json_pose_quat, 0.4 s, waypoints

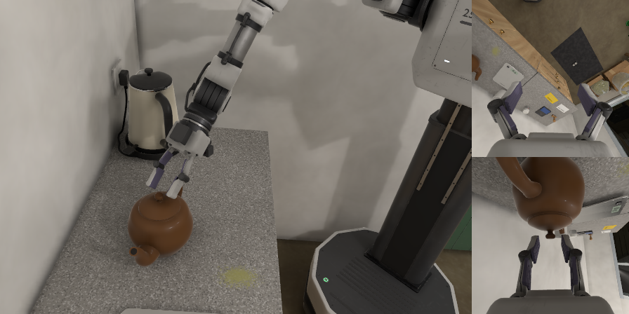R 778 -321 962, 74 19 -64, -26 97 0, 40. L 681 248 1266, 0 0 -100, 0 100 0, 96. Camera 1092 173 1477, -58 -55 -60, -72 69 7
{"right": {"position": [0.778, -0.321, 0.962], "rotation": [0.419, -0.117, 0.899, 0.054], "gripper": 0.040}, "left": {"position": [0.681, 0.248, 1.266], "rotation": [0.001, 0.000, -1.000, 0.000], "gripper": 0.096}}

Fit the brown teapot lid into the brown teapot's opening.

{"right": {"position": [0.718, -0.337, 1.007], "gripper": 0.073}, "left": {"position": [0.680, 0.248, 1.266], "rotation": [0.000, 0.000, -1.000, 0.000]}}
